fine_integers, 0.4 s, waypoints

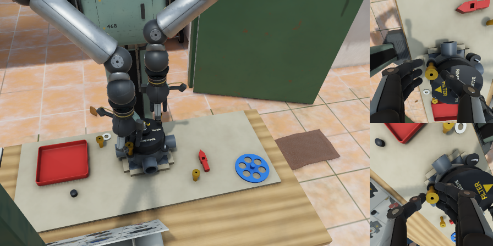R 552 -65 154, 0 0 -100, -84 55 0, 22, tips 0 -19 144, 23 16 146, 0 21 147, -23 16 146. L 433 57 156, 0 0 -100, 98 -21 0, 37, tips 0 28 145, 23 -26 146, 0 -27 147, -23 -26 147. Base. Camera 1189 -76 930, -65 20 -73, 25 97 4
55186,-6491,15381,14916,-27577,29,2189,0,-1900,14425,2303,1598,14570,0,2059,14665,-2303,1614,14570,43256,5674,15589,-24384,-19772,-58,3744,0,2817,14514,2303,-2588,14645,0,-2697,14693,-2303,-2588,14691,0,0,0

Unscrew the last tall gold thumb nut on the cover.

55179,-6456,15416,25581,-18046,-109,655,0,-1039,14228,2303,1298,14466,0,1170,14375,-2303,1312,14466,43265,5712,15600,-30729,-6769,113,3811,0,2831,14509,2303,-2621,14652,0,-2767,14687,-2303,-2620,14699,-1,-5,0
